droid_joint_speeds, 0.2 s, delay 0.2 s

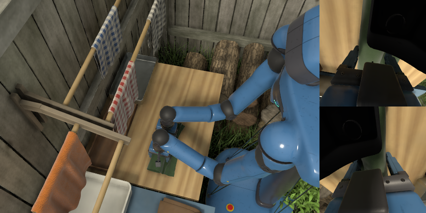R joints -29 23 90 -2 -110 -62, 516 21 18, 7 0 -100, 100 0 7, 76. L joints -10 15 103 -1 -113 -81, 517 143 17, 7 0 -100, -100 0 -7, 76. Torso joints 605. Base. Camera 289 687 1423, 19 -50 -85, -96 -28 -5

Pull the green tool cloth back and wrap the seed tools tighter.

[0.01, 0.01, -0.03, 0.01, -0.01, 0.00, 0.23, 0.00, 0.00, -0.01, 0.00, 0.00, 0.00, 0.23, 0.000, 0.000, 0.000, 0.00]
